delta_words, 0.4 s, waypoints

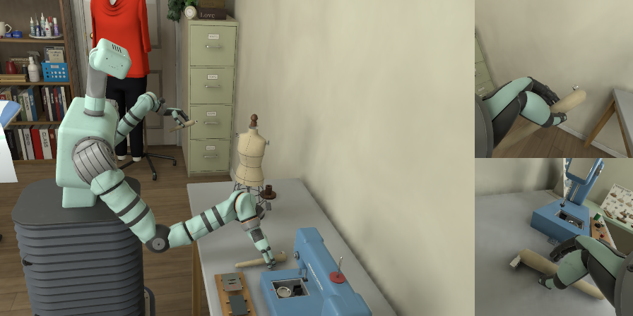R 152 842 1015, 38 92 8, 20 0 -98, 40, tips 12 13 104, 17 66 105, 4 65 106. L -208 677 1757, 65 64 -42, -54 0 -84, 18, tips 12 -22 105, 18 -53 105, 3 -53 105. Base. Camera 860, 2 43 90, 100 -6 0

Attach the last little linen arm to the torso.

R right 1 down 2 away 1 tipaway 0 open 1t500500500i500500500m499500500 L right 0 close 15t501482494i500511496m500504498 B500500500
